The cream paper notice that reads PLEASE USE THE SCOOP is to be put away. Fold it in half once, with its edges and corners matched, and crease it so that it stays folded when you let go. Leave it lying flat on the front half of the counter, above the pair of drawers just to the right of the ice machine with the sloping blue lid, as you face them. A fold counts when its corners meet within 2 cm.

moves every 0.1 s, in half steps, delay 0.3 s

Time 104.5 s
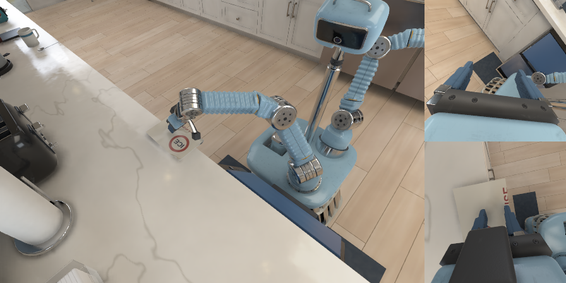C550 R456662415460583539570501571040e548647404 L732657427473559424405470510094e676645502

R499490483
hold
hold
hold
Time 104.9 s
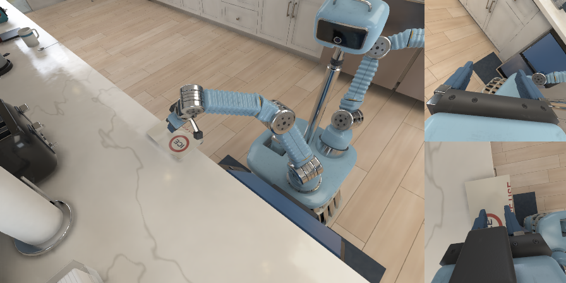C550 R459655408459583538568500573040e547647400 L732657427473559424405470510094e676645502

hold
hold
R494500500
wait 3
R470508533501502502500
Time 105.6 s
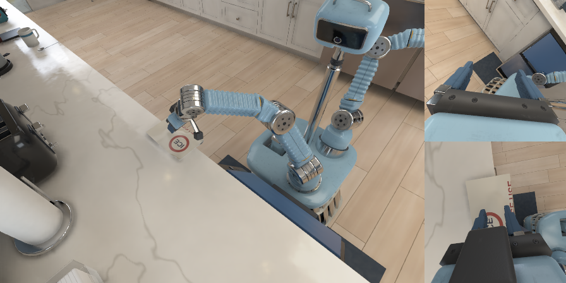C550 R459655408459583538568500573040e547647400 L732657427473559424405470510094e676645502

R449514569503504503500
R442520580503506503500
R451522562503504503500
R465524540
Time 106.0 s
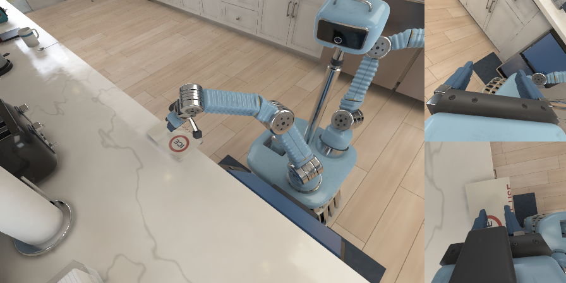C550 R455656415459582539569500572040e544649403 L732657427473559424405470510094e676645502

R477526522
R485530510
R488532505
R491528502
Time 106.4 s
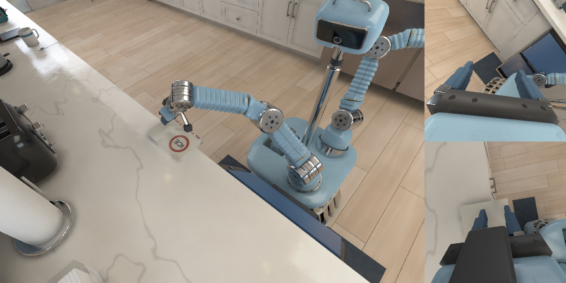C550 R448661424458581541570500571040e540653407 L732657427473559424405470510094e676645502

R493524501497500503500
R496518501489500512500
R497514503478500521500
R497516503472500526500
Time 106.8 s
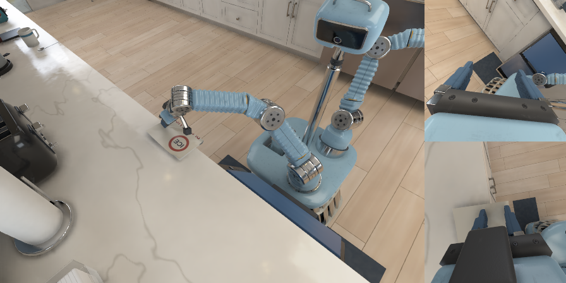C550 R447666425457581540570502571040e542651409 L732657427473559424405470510094e676645502

R496516501469500526500
R497516500469500526500
R497516500469500529500
R496516498469500529500
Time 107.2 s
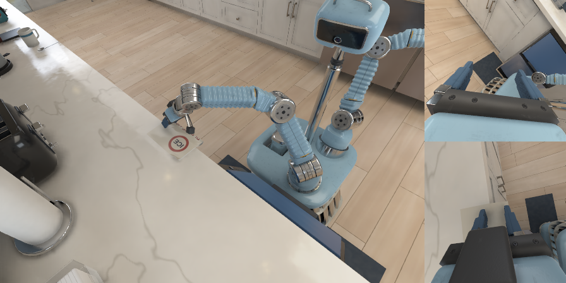C550 R447668426442577525567528568040e553646415 L732657427474559424405470510094e676645502

R496516498471500527500
R496516498471500527500
R497514497471500524500e560506562
R497512497482500515500
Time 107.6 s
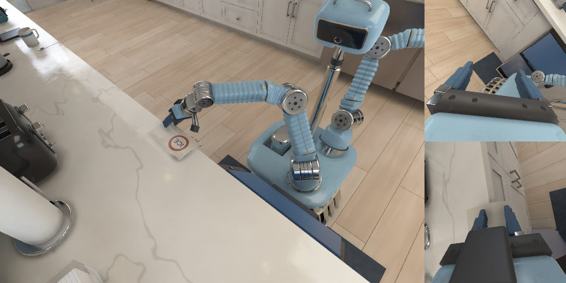C550 R447669426428569512560552561041e565644422 L732657427474559424405470510094e676645502

hold
hold
R496508498499498498500
hold
